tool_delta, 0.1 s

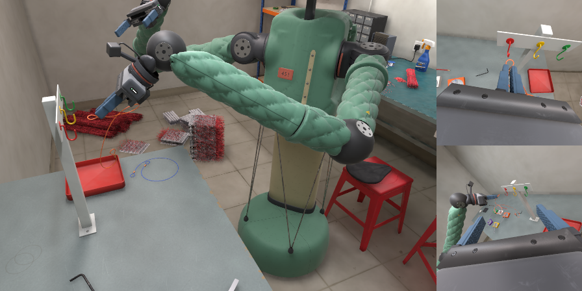R -275 216 1059, -29 29 -91, -87 33 38, 110. L -273 325 675, -76 63 -16, -21 0 98, 5. Camera 749, 0 53 85, 100 0 0

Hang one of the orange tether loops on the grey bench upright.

R500500501 L500500500500500500495
